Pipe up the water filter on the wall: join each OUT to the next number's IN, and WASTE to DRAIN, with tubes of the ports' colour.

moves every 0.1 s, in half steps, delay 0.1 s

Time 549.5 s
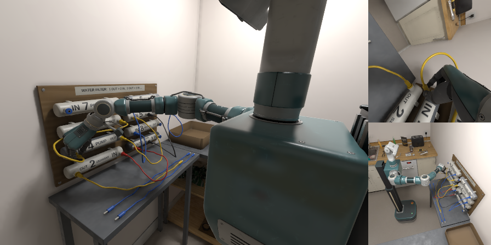C516 R399583405460582541451518415001t516535625i516558627m507546563r489543556l478542551e507532419

hold
hold
hold
Rt502527488i505471486m500499500l500500501
R497500500t503535482i507463479
R496500501t503536482i507462479
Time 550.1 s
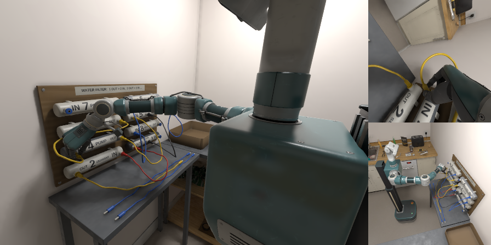C516 R399583405460582541451518415001t517536625i516558627m507545563r489543556l478542551e507532419

R494500503l501500500
R490500504
R489502505
R487502507
R486502508
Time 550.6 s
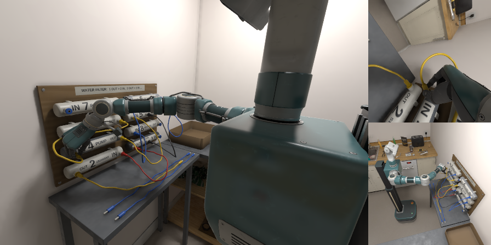C516 R398583405460582540451518415000t518536625i516557627m507545563r489543556l478542551e506533418

R486502508
R487502510
R487502510
hold
hold
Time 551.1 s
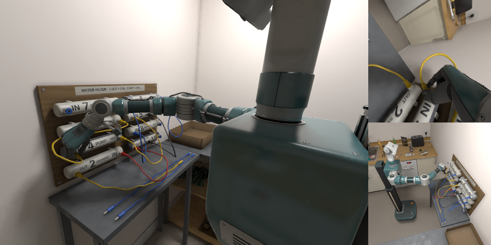C516 R398583405460582540452518414000t520536625i517557626m507545563r489543556l478542551e505533417

R494502503t500533484i506466482r500500501
R501502499t498519492i503481491m500500502r501498503l500500502
R509504495t496502499i500499498m499499507r500499505l501498504
R517506492t496495500i499505499r500499505l501498507
R530510485t496495500i498505499m500500505r500499504l501498507
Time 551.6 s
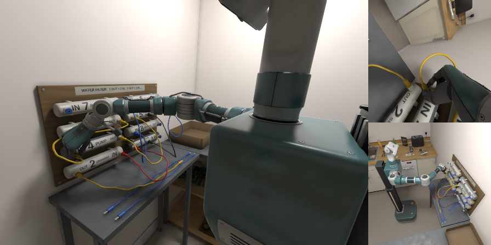C516 R398583405460582541451518415001t519535625i517558626m507544566r490541559l478541553e507532419

R539512480t497496499i498504499m500500502r500500502l500499506e524490519
R527506485t499499500i499502500m500500502r500500502
Rm500500502r500500502l500500502
Ri500499500m500500502r500500502l501500500
Ri500499500m500500502l500500499
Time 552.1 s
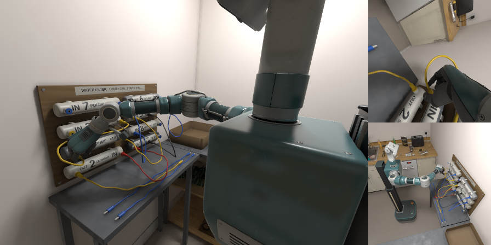C516 R404585403459582541451518415008t514531624i515563625m506544572r490541564l478539561e511530422

Rr500499501
R503498497t501500500l500500499
Rt501506500i501496500m500500501
hold
Rt500506500i500495500
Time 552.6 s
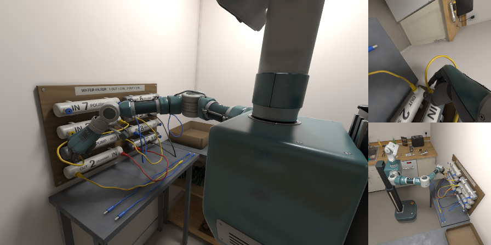C516 R404585403459582541451518415004t515534625i516561625m506544574r490540566l478539560e512530422

Rt500505500i500496500
Rt500505500i500495500
Rt500505500i501495500
Rt500502500i501494500
Rt500502499i501493499
